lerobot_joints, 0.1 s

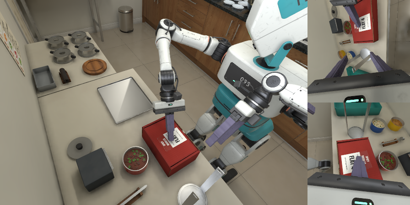R joints 109 37 -109 105 -69 41 -13, 493 -4 105, 19 59 -78, 95 -30 1, 0. L joints 134 41 -97 132 -88 86 3, 414 135 233, 60 3 -80, -80 -3 -61, 90. Torso joints 258. Base. Camera 787 275 778, -37 -55 -75, -87 50 6
{"right_j1.pos": 108.8, "right_j2.pos": 37.2, "right_j3.pos": -109.2, "right_j4.pos": 104.7, "right_j5.pos": -69.5, "right_j6.pos": 41.2, "right_j7.pos": -13.1, "right_grip.pos": 0, "left_j1.pos": 134.0, "left_j2.pos": 40.6, "left_j3.pos": -97.4, "left_j4.pos": 132.1, "left_j5.pos": -88.1, "left_j6.pos": 85.8, "left_j7.pos": 2.9, "left_grip.pos": 70, "t1.pos": 258.1, "forward.pos": 0.0, "left.pos": 0.0, "turn_left.pos": 0.0}

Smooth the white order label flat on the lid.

{"right_j1.pos": 110.5, "right_j2.pos": 37.6, "right_j3.pos": -108.5, "right_j4.pos": 106.0, "right_j5.pos": -68.8, "right_j6.pos": 43.0, "right_j7.pos": -11.8, "right_grip.pos": 0, "left_j1.pos": 134.1, "left_j2.pos": 40.6, "left_j3.pos": -97.4, "left_j4.pos": 132.2, "left_j5.pos": -88.0, "left_j6.pos": 85.8, "left_j7.pos": 2.9, "left_grip.pos": 70, "t1.pos": 257.9, "forward.pos": -0.1, "left.pos": 0.0, "turn_left.pos": 0.0}
